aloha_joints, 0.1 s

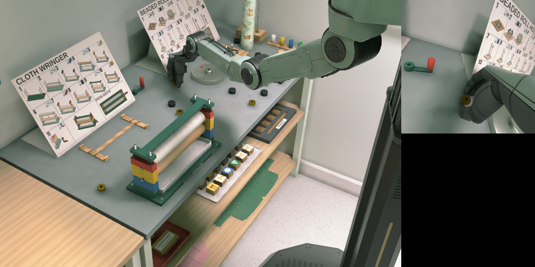R joints 41 48 43 -3 -53 16, 692 -513 20, 10 7 -99, 59 -81 0, 40, tips 19 26 149, 30 85 150, 8 86 149, -13 49 80. Torso joints 608. Base. Camera 206 1189 1119, 17 -77 -62, -98 -22 0
[0.722, 0.838, 0.743, -0.046, -0.930, 0.272, 0.35, 0.019, 0.026, 0.149, 0.030, 0.085, 0.150, 0.008, 0.086, 0.149, -0.013, 0.049, 0.080, 0.608, 0.000, 0.000, 0.000]

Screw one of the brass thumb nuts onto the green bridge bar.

[0.722, 0.841, 0.736, -0.045, -0.929, 0.273, 0.27, 0.019, 0.031, 0.149, 0.030, 0.081, 0.150, 0.008, 0.082, 0.149, -0.013, 0.049, 0.080, 0.608, 0.000, 0.000, 0.000]
